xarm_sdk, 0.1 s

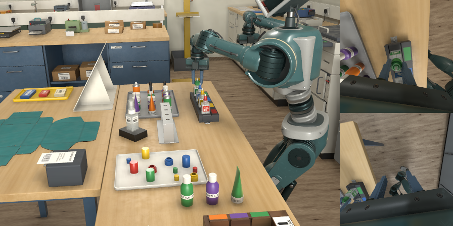R 308 -418 191, 0 0 -100, -82 -58 0, 52. L 486 -144 101, 0 0 -100, -99 -14 0, 28. Base. Camera -236 1572 650, 43 -83 -36, -89 -45 -2
right.set_servo_cartesian([308.2, -418.0, 190.7, -179.9, 0.0, -54.8])
right.set_gripper_position(403)
left.set_servo_cartesian([485.5, -143.9, 101.3, 179.9, 0.0, -82.1])
left.set_gripper_position(218)
base.move(0.0, 0.0, 0.0)

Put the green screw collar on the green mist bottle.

left.set_servo_cartesian([485.5, -144.0, 101.2, 179.9, 0.0, -82.3])
left.set_gripper_position(0)
base.move(-0.1, 0.2, 0.0)
